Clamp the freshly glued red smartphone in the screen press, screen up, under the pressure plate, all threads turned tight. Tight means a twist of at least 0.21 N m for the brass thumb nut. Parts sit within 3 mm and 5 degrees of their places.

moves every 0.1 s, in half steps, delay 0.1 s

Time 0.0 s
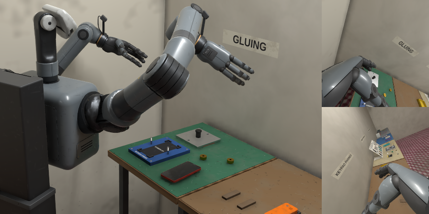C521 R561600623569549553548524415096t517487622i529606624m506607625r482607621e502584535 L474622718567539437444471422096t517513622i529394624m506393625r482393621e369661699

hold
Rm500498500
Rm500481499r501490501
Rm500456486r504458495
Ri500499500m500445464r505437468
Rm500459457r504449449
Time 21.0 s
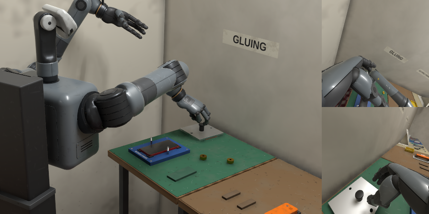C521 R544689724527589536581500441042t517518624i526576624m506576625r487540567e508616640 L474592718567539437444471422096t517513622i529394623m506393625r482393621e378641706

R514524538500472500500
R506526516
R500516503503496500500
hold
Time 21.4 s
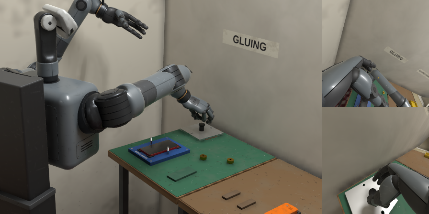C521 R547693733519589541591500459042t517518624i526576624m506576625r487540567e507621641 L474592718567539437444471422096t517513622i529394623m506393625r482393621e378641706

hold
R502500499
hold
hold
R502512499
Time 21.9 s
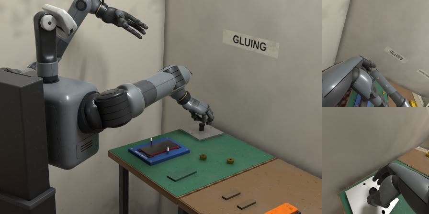C521 R547694733518589542592500460042t517518624i526576624m506576625r487540567e508621641 L474592718567539437444471422096t517513622i529394623m506393625r482393621e378641706

R503524500
R501532502
R500534500
R500526500
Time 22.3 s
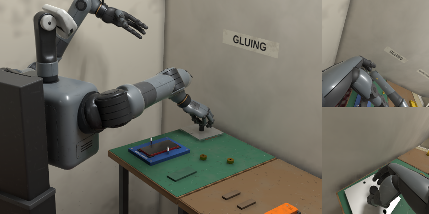C521 R547698733518589542592500460042t517518624i526576624m506576625r487540567e507624641 L474592718567539437444471422096t517513622i529394623m506393625r482393621e378641706

R500518500
R500508500
hold
hold
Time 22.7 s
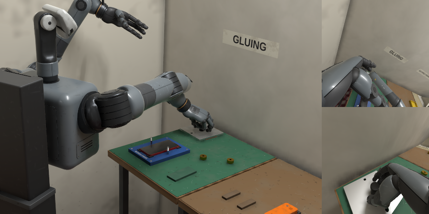C521 R548703733518589542592500460042t517518624i526576624m506576624r487540567e506627642 L474592718567539437444471422096t517513622i529394623m506393625r482393621e378641706

hold
Rt500507499i500496500m500495500
hold
Rt500506500i500496500m500495500
Rt500503500i500496500m500495500
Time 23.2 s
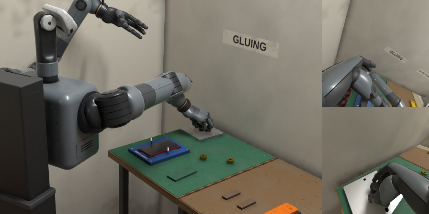C521 R548703733518589542592500460033t517523623i526573624m506572624r487540567e506627642 L474592718567539437444471422096t517513622i529394623m506393625r482393621e378641706

Rt500503500i500496500m500495500
Rt500504500i500496500m500495500
Ri500496500m500495500
Rt500503500i500496500m500496500
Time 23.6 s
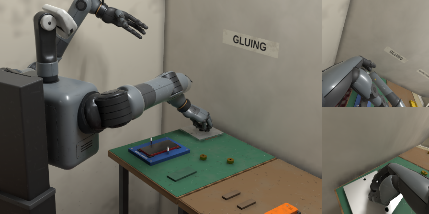C521 R548703733518589542592500460024t517527624i525568624m506566624r487540567e506627642 L474592718567539437444471423096t517513622i529394623m506393625r482393621e378641706

Rt500499500i500496500m500496500
Ri500496500m500496500
Ri500496500m500496500
Ri500496500m500501500
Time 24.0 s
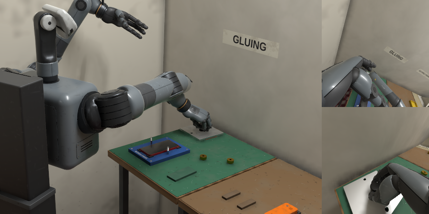C521 R548703733518589542592500460019t517527624i525563624m506562624r487540567e506627642 L474592718567539437444471423096t517513622i529394623m506393625r482393621e378641706

Ri500496500m500501500
Rt500506499i500498499m500498499
Rt501518495i499493497m500492497r500500498
Rt503528490i499487495m500486494r500500497
R499492498t503530488i499485494m500485493r500500497
R499476498i499485494r500500497
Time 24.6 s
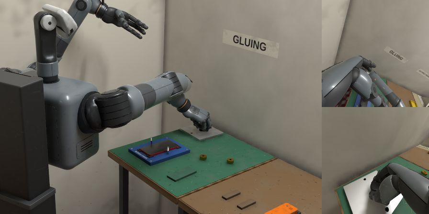C521 R548703733518589542592500460014t517530623i525561624m506561624r487540565e506627642 L474592718567539437444471423096t517513622i529394623m506393625r482393621e378641706

R497446497500498500500t503526490i499487495m500486494r500500497
R495414491500494500500t504529488i499485494m500484493r500500497
R483412477500484500500r500500497
R465438456500468500500r500500497
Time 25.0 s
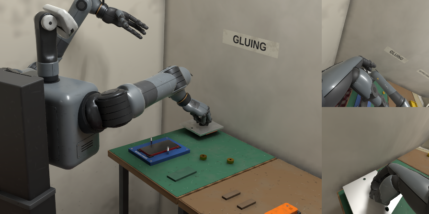C521 R547693733517589542593500462014t516530623i525560624m506561624r487540561e509619639 L474592718567538437444471423096t517513622i529394623m506393625r482393621e378641706

R454466442500456500500t505529488e553420424
R449484436498448501500r500501498
R445494434498442501500
R445498434498440501500
